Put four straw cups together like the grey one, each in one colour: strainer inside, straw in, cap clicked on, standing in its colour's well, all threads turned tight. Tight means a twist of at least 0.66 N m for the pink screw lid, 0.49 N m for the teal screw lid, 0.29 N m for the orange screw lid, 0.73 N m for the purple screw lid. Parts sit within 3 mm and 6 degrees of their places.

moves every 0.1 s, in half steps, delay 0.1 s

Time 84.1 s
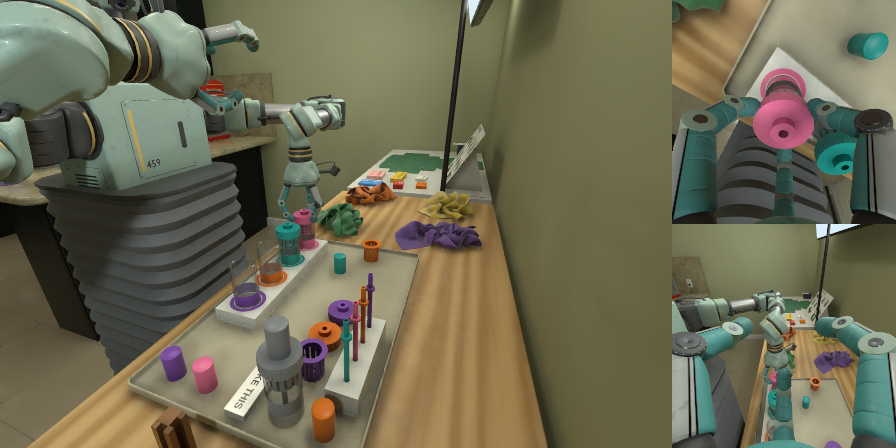C523 R458489381536500593580551469071t500457646i538522647m462522646e382524299 L474576446501600500565499424053t500534645i530483646m470483646e491516515

L499424501500522500500
L499398501499506501500
L499392501487502504500
L497398503474500511500
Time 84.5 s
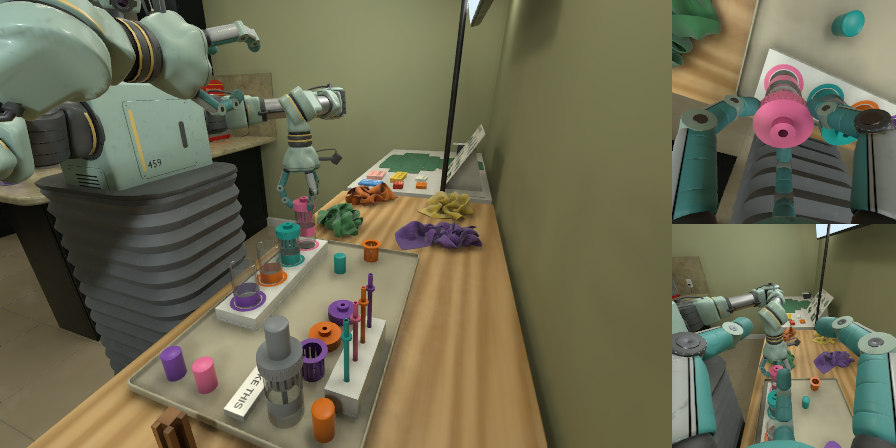C523 R458489381536500593580551469071t500457646i538522647m462522646e382524298 L474563446500600499552499415053t500534645i531483646m470483646e490505516

L500408503464500515500
L501412501459500517500
L503412500456500517500
L503412497456500517500
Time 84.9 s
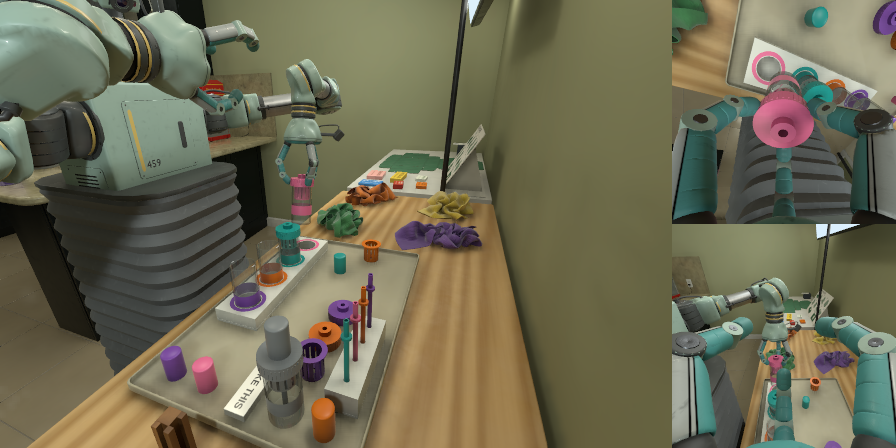C523 R458489382536500593580551469071t500457646i538522647m462522646e382524299 L474548446491597477553485416053t500534645i531483646m470483646e485505528

L502412493456500517500
L502414490456500517500
L502416487454500519500
L505416487454500519500
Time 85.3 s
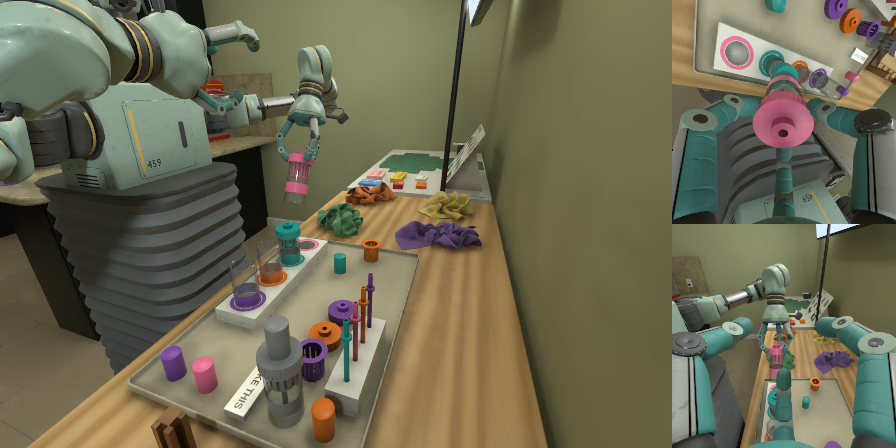C523 R458489382536500593580551469071t500457646i538522647m462522646e382524299 L474534443482587454555470422053t500534645i531483646m470483646e481507536

L505418485456500517500
L505420485457500516500
L503426483459500514500
L502432484461500515500
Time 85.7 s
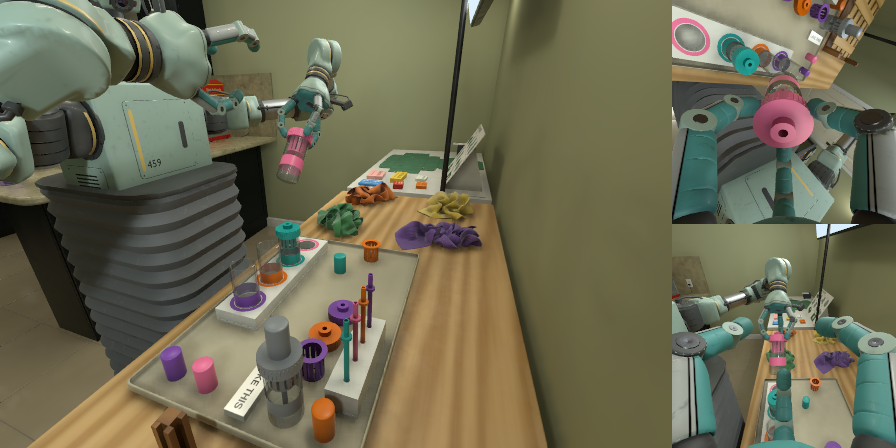C523 R458489382536500593580551469071t500457646i538522647m462522646e382524299 L475521440474571435558457431053t500534645i531483646m470483646e478510540

L500434483463500513500
L502434482464500515500
L501430477461500515500
L501426472459500517500
